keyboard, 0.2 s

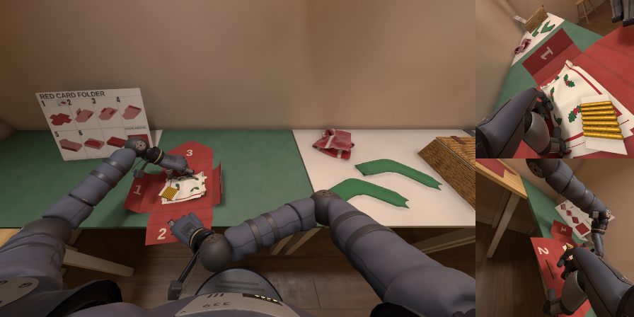R -175 564 155, -19 97 15, -77 -24 59, 29, tips 16 17 107, 16 77 108, 7 43 74, -10 40 67, -22 39 60. L -244 581 397, 1 100 0, -99 1 -15, 21, tips 17 -22 107, 17 -72 108, 6 -43 74, -10 -40 66, -21 -39 59. Base. Camera 580, 0 75 66, 100 0 0

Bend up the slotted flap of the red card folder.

R> f16 w1 e1 L> z3
